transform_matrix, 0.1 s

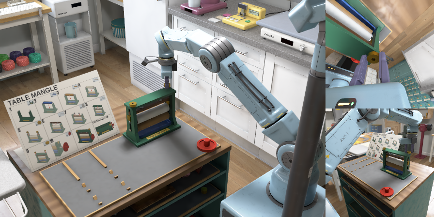R 710 20 206, 0 0 -100, 79 -61 0, 27. Base. Camera -486 949 1005, 68 -51 -52, -61 -79 -2
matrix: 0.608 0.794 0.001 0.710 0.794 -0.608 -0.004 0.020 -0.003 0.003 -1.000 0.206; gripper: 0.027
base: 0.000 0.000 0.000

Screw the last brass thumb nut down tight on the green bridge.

matrix: 0.906 0.423 -0.001 0.705 0.423 -0.906 -0.004 0.015 -0.003 0.003 -1.000 0.206; gripper: 0.001
